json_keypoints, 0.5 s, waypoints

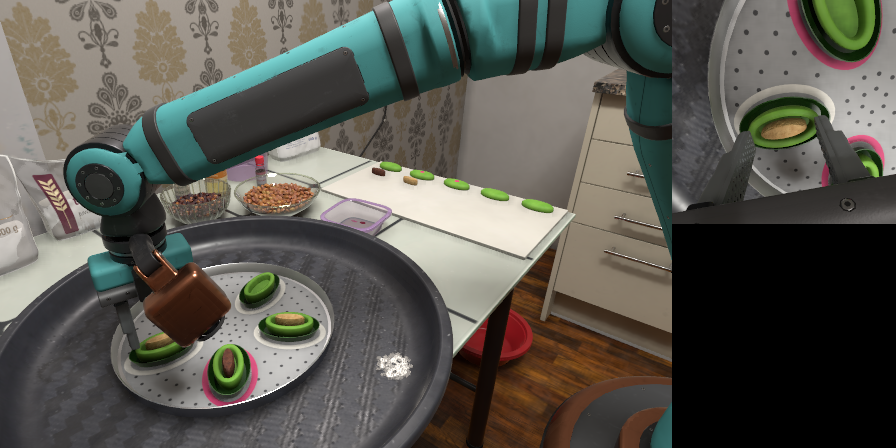R 783 391 50, 0 0 -100, -48 -88 0, 54. Camera 343 678 449, 45 -76 -46, -87 -50 -2
{"arm": {"points": [783.1, 391.1, 169.9, 801.0, 423.2, 49.9, 765.8, 358.5, 49.9]}}

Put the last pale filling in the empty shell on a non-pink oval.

{"arm": {"points": [774.8, 305.4, 216.6, 797.5, 335.2, 96.8, 752.8, 276.7, 96.5]}}
